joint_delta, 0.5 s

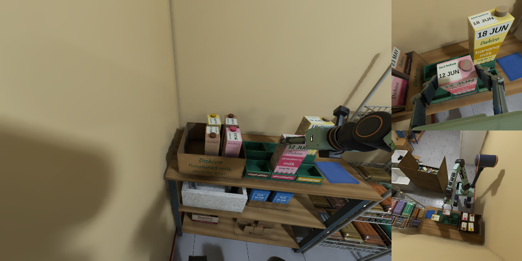R joints -36 -30 -62 129 -15 24 -17, 440 -221 199, 71 -5 -70, -7 -100 0, 96. Torso joints 179. Base. Head 4 35. Camera 8 141 552, 81 5 -58, 6 -100 0

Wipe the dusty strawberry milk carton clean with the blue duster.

R521490543422510594502500
